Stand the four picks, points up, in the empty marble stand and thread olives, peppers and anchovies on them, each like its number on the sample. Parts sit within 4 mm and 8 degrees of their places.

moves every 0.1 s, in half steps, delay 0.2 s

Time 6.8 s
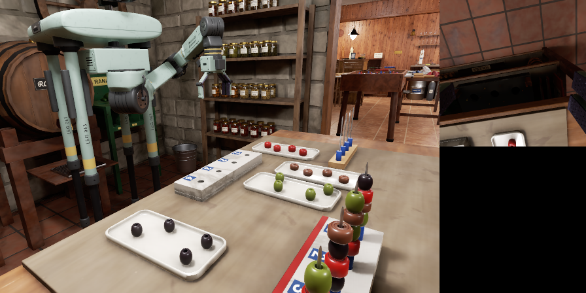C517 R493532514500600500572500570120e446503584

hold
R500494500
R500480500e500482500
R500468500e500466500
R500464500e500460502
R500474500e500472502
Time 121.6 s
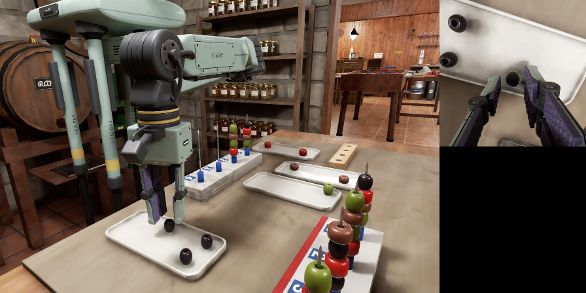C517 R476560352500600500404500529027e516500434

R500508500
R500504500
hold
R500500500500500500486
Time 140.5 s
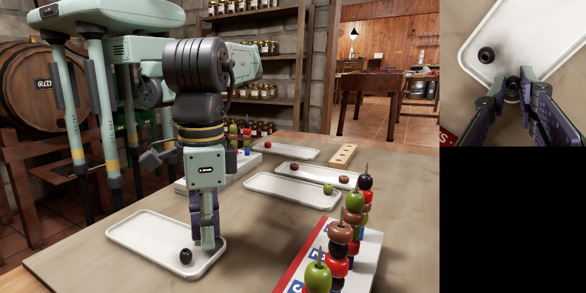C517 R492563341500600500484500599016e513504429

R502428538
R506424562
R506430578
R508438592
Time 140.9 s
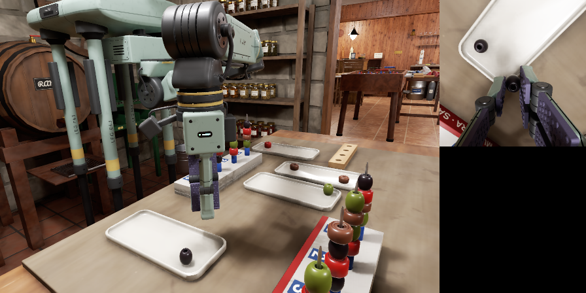C517 R493551346500600500484500599016e514498433

R506444594
R508448598
R508448598
R508450598
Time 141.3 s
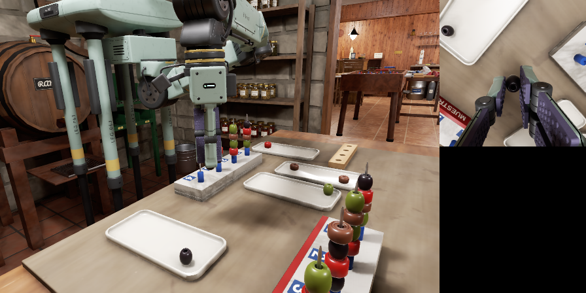C517 R494538365501600499484501599016e521489449

R506450596
R506454596
R506460596
R506476584
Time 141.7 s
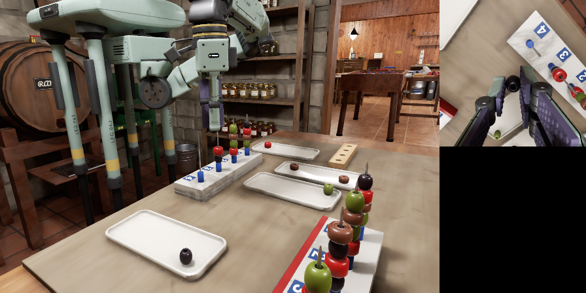C517 R496527387501600499484501599016e526483468

R506492570
R504508546
R502518520
R500514506
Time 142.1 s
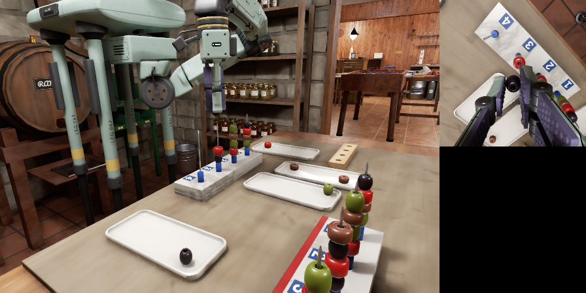C517 R497523403501600499484501599016e528482485

hold
hold
hold
R500508500
R500516500
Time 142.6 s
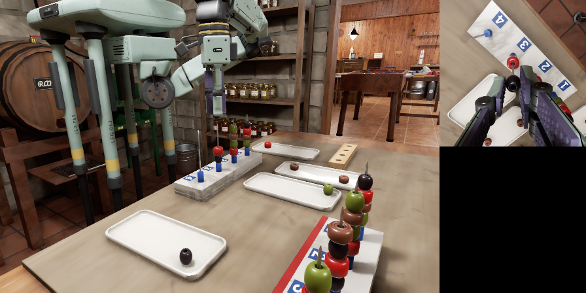C517 R497525405500600500484500599016e528483487

R500522500e502504504
R500526500e504506504
R500536500e506512502
R500546500
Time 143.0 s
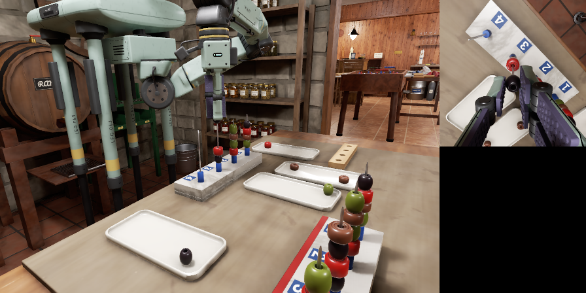C517 R497529405500600500484500599016e529485488

R500548500
R500544500
R500534500
R500522500
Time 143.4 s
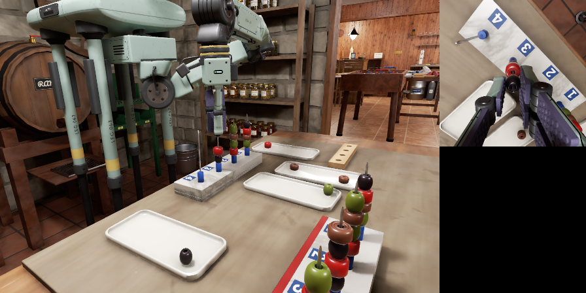C517 R497537405500600500484500599016e530487488

R500510500
hold
hold
R500500500500500500512
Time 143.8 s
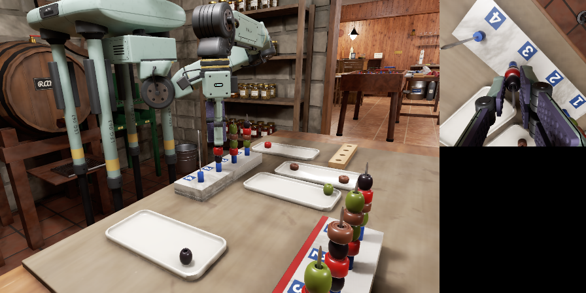C517 R497542405500600500484500599016e531490488

hold
hold
hold
R500498500
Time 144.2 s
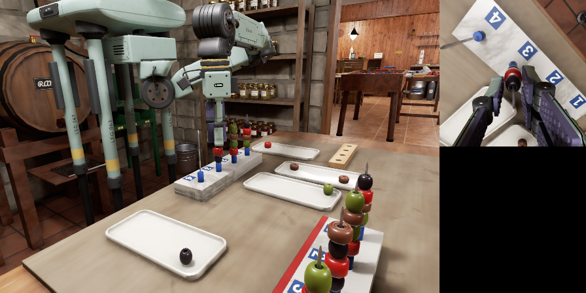C517 R497542405500600500484500599028e531490488

R500486500
R500468500
R500442500
R504420500
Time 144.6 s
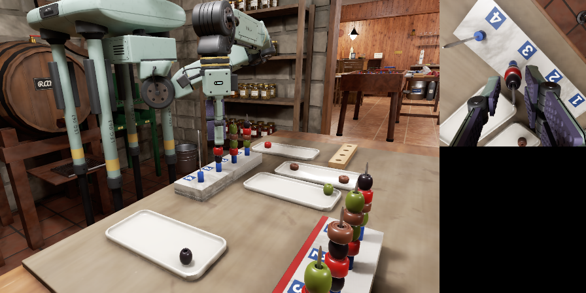C517 R497540405500600500484500599028e531489488

R518416498
R536428496500500500504
R564462492
R588500490
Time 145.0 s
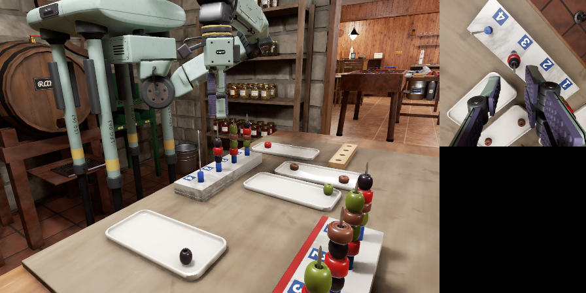C517 R501522404500600500484500599029e528483488

R598530490
R596546490
R594554490
R598558490
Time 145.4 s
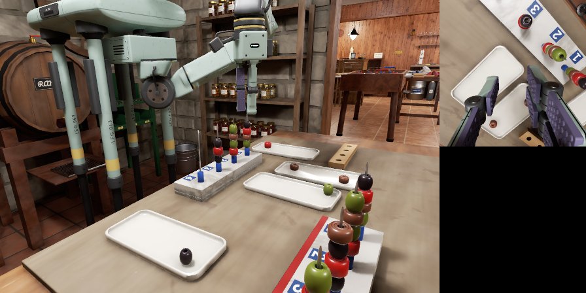C517 R517525402499600500484500599032e530486489

R596556490
R594554490
R594556490
R594558488
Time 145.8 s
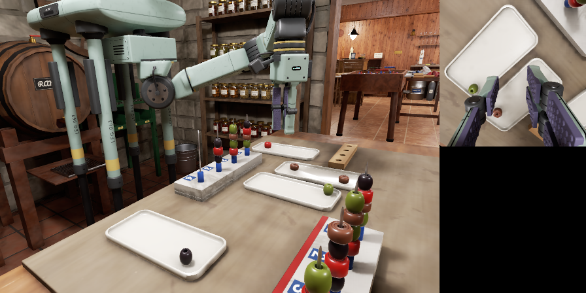C517 R538536400499600500484500599032e533495488

R592556488
R590554490
R576550492
R560544494
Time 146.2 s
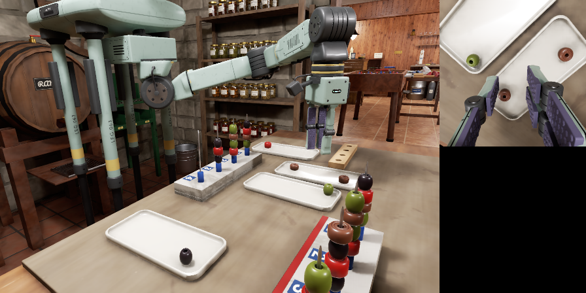C517 R557548398499600500484500599032e535502485

R542534494
R524524496
R512512498
R504504500
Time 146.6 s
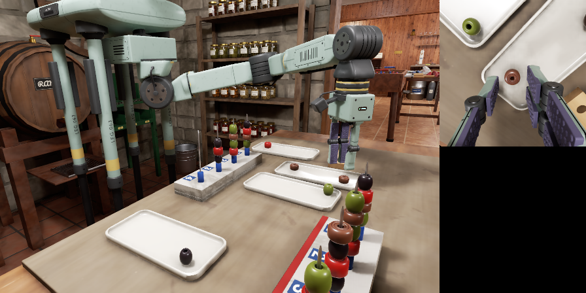C517 R569556396499600500484500599032e536507480

hold
hold
R498510500
R498520500
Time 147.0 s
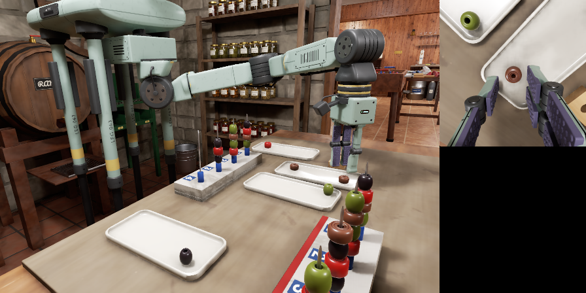C517 R570557396500600500484500599032e536507480

R500528500
R500532500
R500526500
R500518500
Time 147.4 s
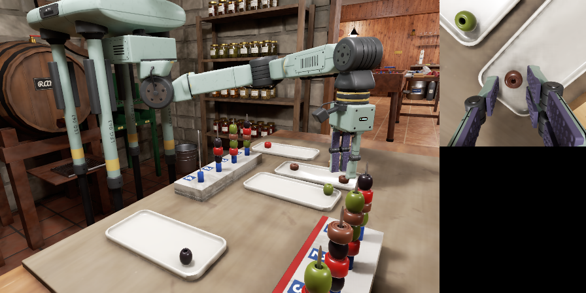C517 R569561396500600500484500599032e536509480

R500510500
hold
hold
R500500500500500500486
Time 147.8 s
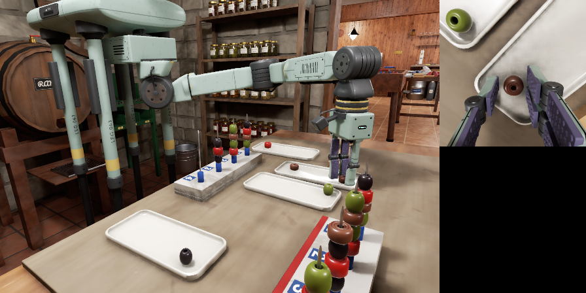C517 R569565396500600500484500599032e536511480

hold
hold
hold
hold
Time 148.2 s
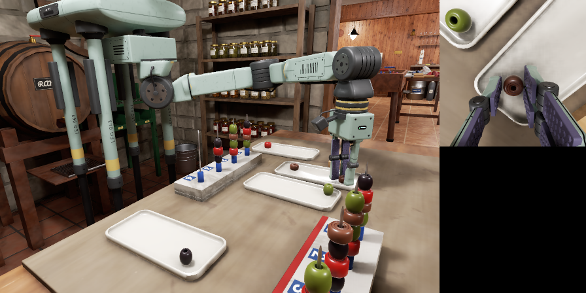C517 R569565396500600500484500599022e536511481

hold
R498484500
R492466502
R468450504
R440442506
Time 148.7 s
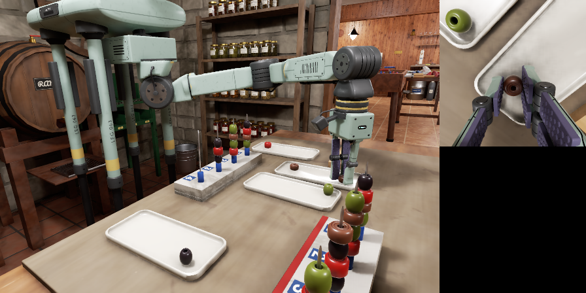C517 R569564396500600500484500599021e536511480

R416442508
R404444510
R400448512
R400450510
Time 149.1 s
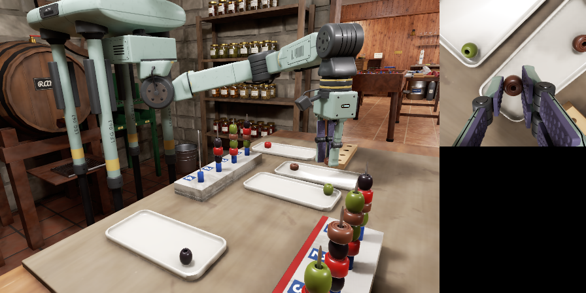C517 R558552398501600499484501599020e536504485

R396452510
R396452510
R398452512
R396450510
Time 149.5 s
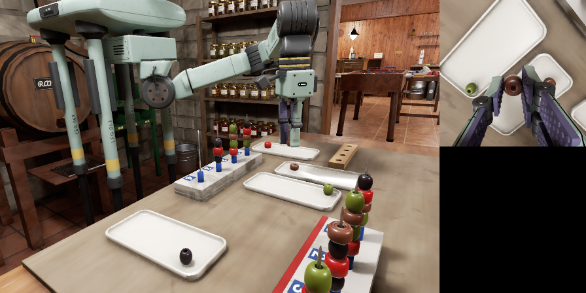C517 R536541400501600499484501599020e534497489

R396452510
R398456510
R410466510
R424476508
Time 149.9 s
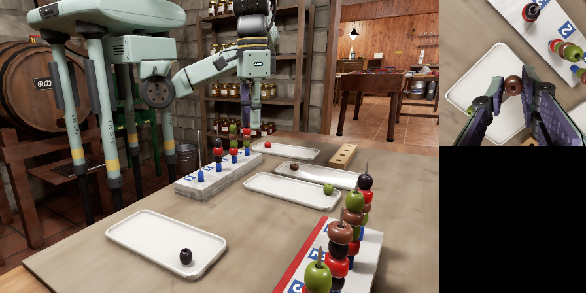C517 R514531402501600499484501599020e531490489

R448492506
R468502502
R484506500
hold
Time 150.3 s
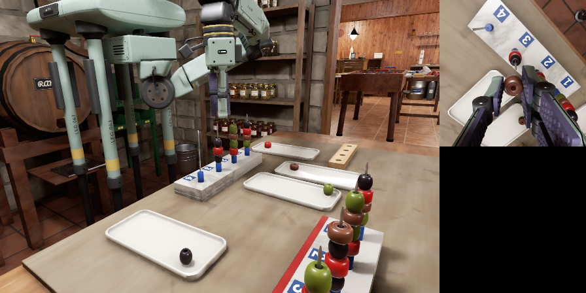C517 R499526404501600500484501599020e529485487

R500500500
hold
hold
hold
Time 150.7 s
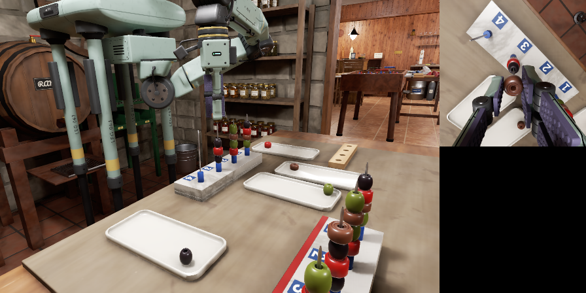C517 R497527404500600500484500599020e529485487

R500508500e500498504
R500518502e500500504
R500524502
R500526500
R500532500
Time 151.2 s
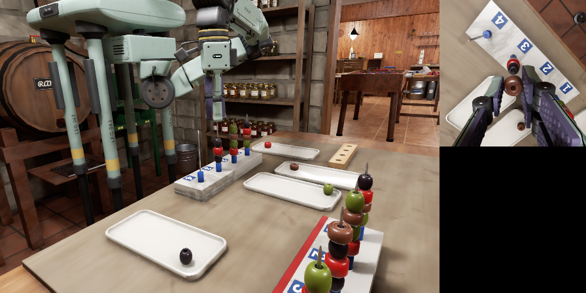C517 R497529405500600500484500599020e529485487

R500538500
R500534500
R500524500
R500510500
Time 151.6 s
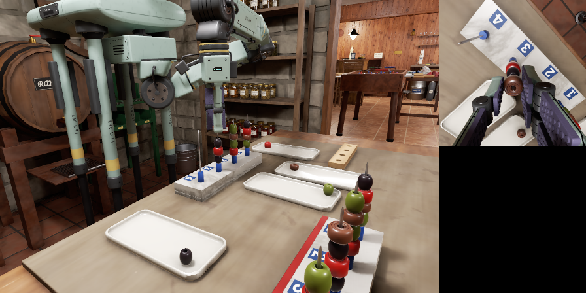C517 R497535405500600500484500599020e531488488

hold
hold
R500500500500500500511
hold
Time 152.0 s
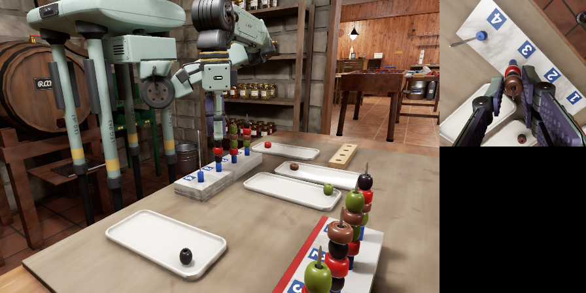C517 R497538405500600500484500599020e531489488

hold
hold
hold
hold
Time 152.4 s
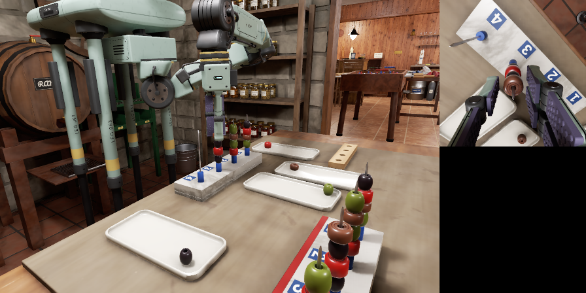C517 R497538405500600500484500599032e531489488

R500492500
R500480500
R506460502500506500500
R520442504500514500500
R542444512500522500500
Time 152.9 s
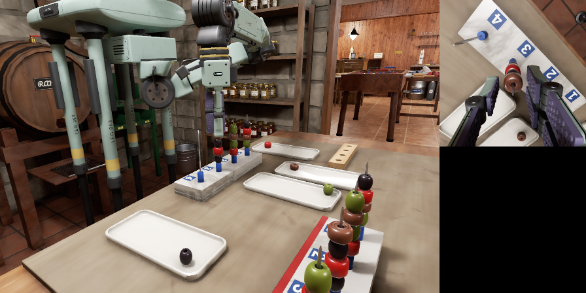C517 R497536405500600500485500599032e531488488

R568464520500528500500
R586494524500532500500
R592518524502534500500e512536536
R592532526502534500500e502516542
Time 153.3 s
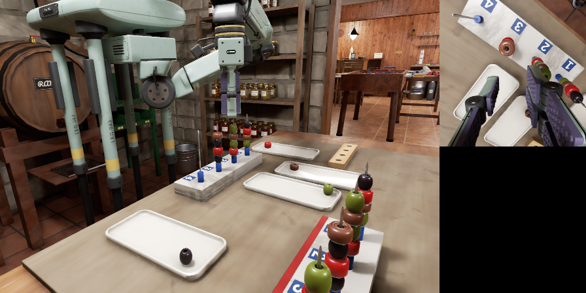C517 R510526408500600499505501600032e532491493

R592538526500534498500e500516542
R590542526500534498500e498512540
R584550524500534498500e498512534
R578558522500536498500e504528528
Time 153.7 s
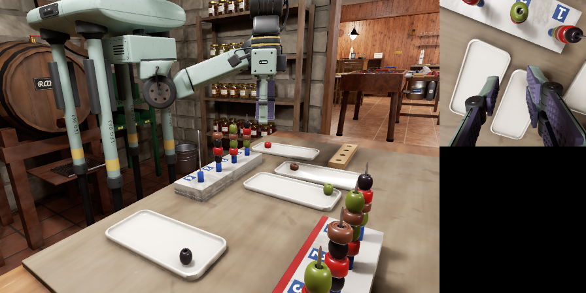C517 R527533413499600500528500596032e532494500

R568568518500534500500e508542522
R552574514500528500500e508544518
R532570510500520498500e508544510
R514556504500512498500e506534508
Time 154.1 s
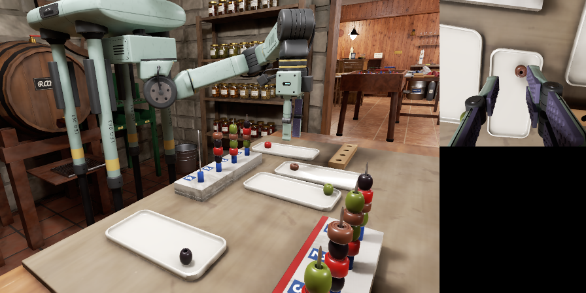C517 R543546417499600500551500586032e533500505

R504540500
R502522500
hold
hold
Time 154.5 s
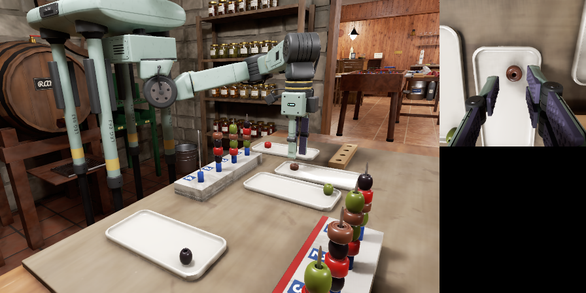C517 R546557418500600500557500582032e534507507

hold
hold
R500510500
R500520502
R500530502
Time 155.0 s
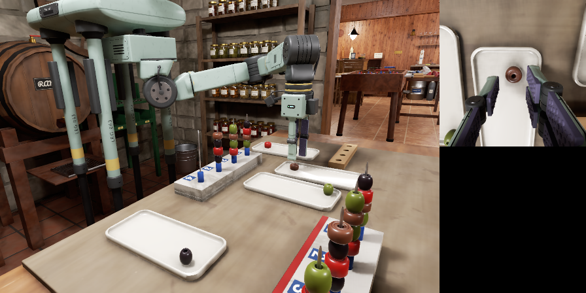C517 R546557418500600500557500582032e534508507

R500530500
R500526500
R500518500
R500510500
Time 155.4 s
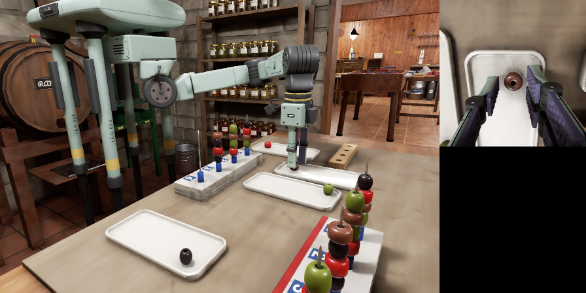C517 R546563418500600500557500582032e534510508

hold
hold
R500500500500502500487
hold
R500500500500500500500
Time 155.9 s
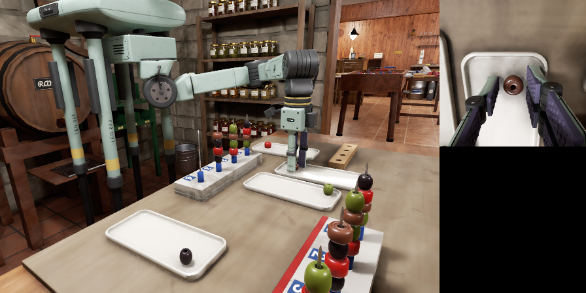C517 R546565419500600500557500582032e535511508

hold
hold
hold
hold
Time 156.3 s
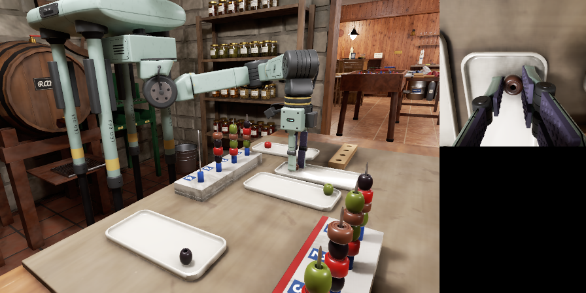C517 R546565419500600500557500582021e535511508

hold
R500486500
R496466498
R482444492
R464428482
R442426472
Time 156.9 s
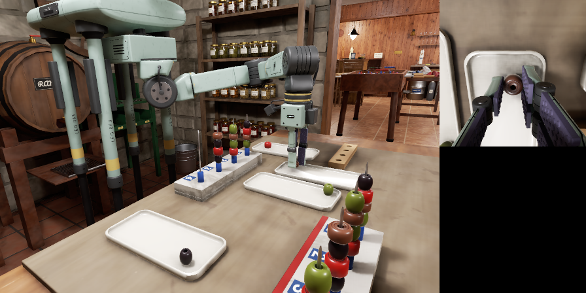C517 R546561418500600500557500582021e534510508

R426432464
R416442460
R414446458
R410448456
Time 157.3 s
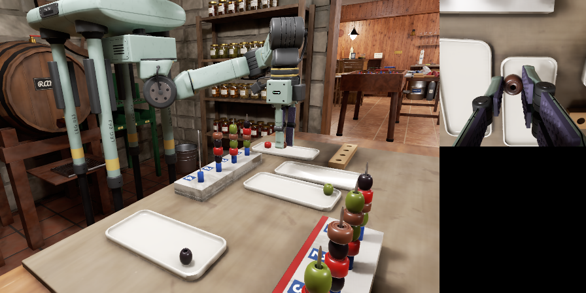C517 R533545412500600500557500582021e534499500

R408450456
R410450458
R410450456
R410452456
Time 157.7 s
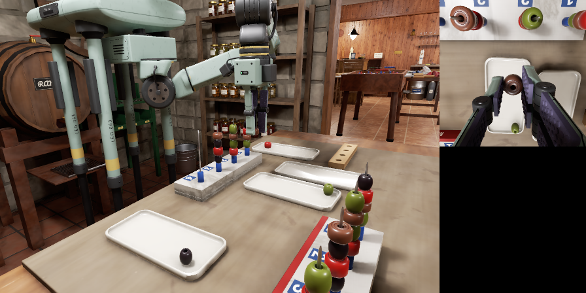C517 R516535404500600500557500582021e532493491

R414460458
R424476462
R434492468
R460510480
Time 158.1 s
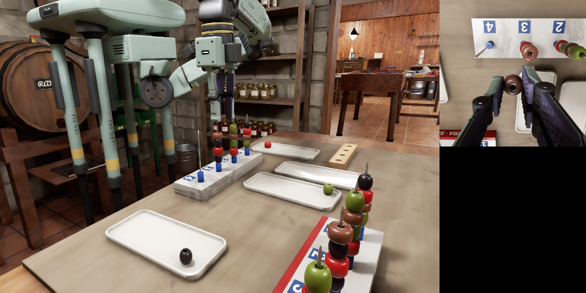C517 R497525395500600500557499582021e528484477

R480518492e496498492
R494516498
hold
hold
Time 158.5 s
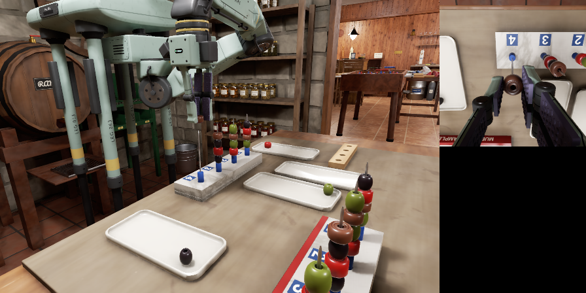C517 R487526390500600500557500582021e526482470

hold
R500508500
R500516500
R500524500
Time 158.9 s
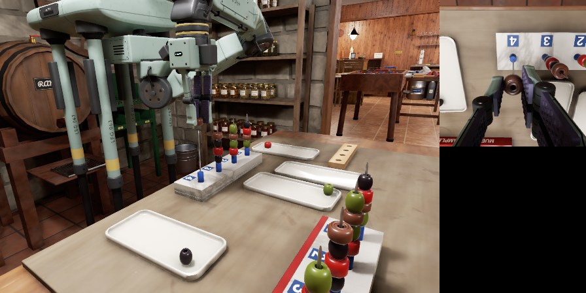C517 R487527390500600500557500582021e526482470

R500528500
R502542500
R500554500
R500566500
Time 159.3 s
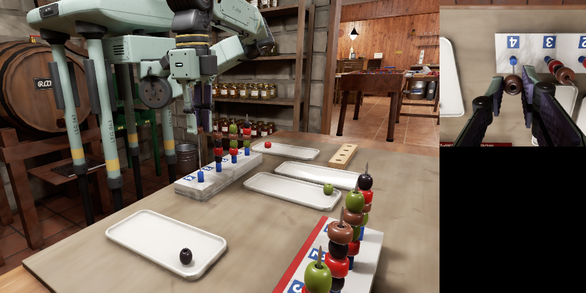C517 R487532390500600500557500582021e527484470

R500566500
R500562500
R500550500
R500536500
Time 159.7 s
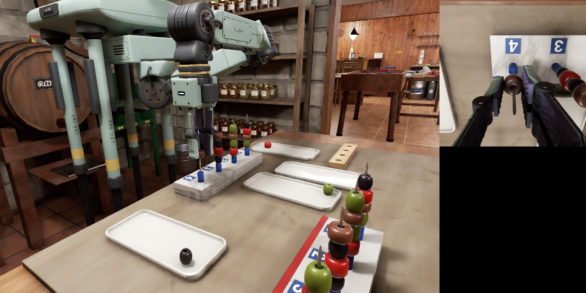C517 R487546390500600500557500582021e529490470

R500524500
R500512500
hold
hold
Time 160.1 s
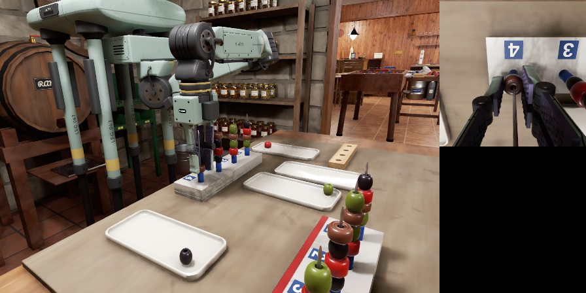C517 R487553390500600500557500582021e531494469

hold
R500500500500500500511
hold
hold
hold
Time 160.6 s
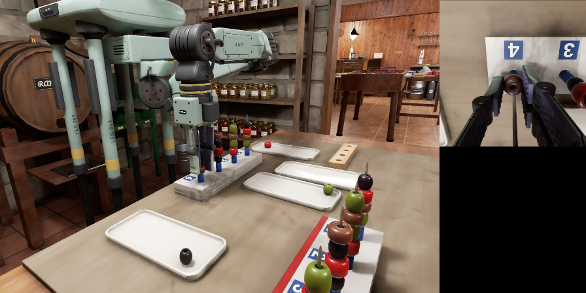C517 R487553390500600500557500582022e531494469

hold
hold
R500492500
R500478500
R500456500
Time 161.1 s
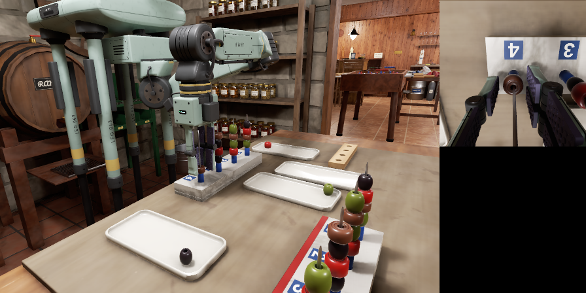C517 R487553390500600500557500582032e531494469

R500430500
R500408500
R500398500
R500406492500500500496
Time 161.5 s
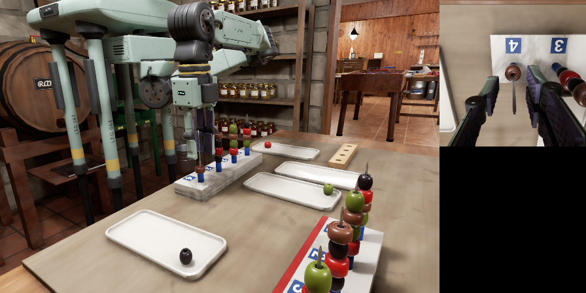C517 R487542390500600500557500582032e529490470

R498416476
R498448452e474472458
R498488428
R498526414
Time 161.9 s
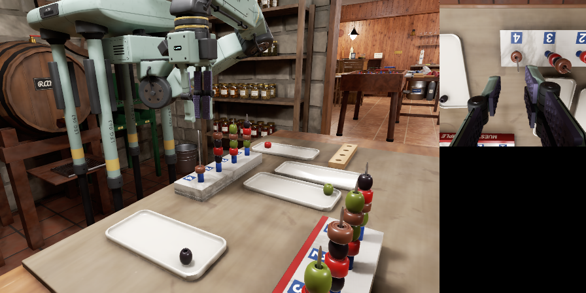C517 R487522385500600500557500582028e524481465

R498550410
R498562410
R498564412
R498566410
